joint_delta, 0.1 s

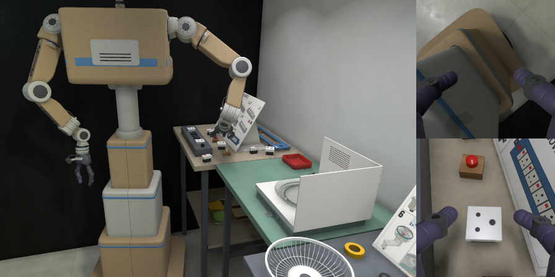R joints -14 60 -99 82 73 -10 160, 132 -460 930, 76 2 -65, 2 -100 0, 58, tips 0 -37 146, 0 37 146. L joints -29 18 -42 73 -1 -46 -77, -56 224 757, -17 -2 -98, 53 84 -11, 58, tips 0 38 146, 0 -37 147. Torso joints 755. Base. Camera -1364 -357 1454, 94 -2 -34, -1 -100 1

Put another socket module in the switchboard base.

R500498501495498501502501t500500500i500500500 L500500500500500500500501t500501500i500499500 B500500500
